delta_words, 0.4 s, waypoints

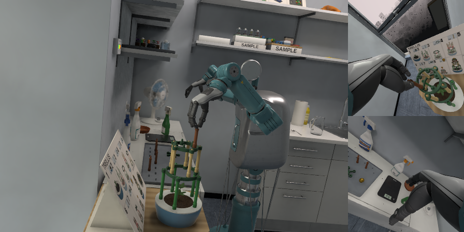R 179 259 1992, 0 100 0, -100 0 8, 96, tips 15 -12 123, 21 106 124, 4 106 125. L 112 224 1000, -3 100 -2, 76 3 65, 16, tips 15 -32 125, 22 -64 125, 4 -62 125. Base. Camera 607, 2 20 98, 99 -12 0

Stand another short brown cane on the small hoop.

R right 0 L left 5 up 20 away 11 tipaway 0 open 5t500503500i499498500m500497500 B500500500
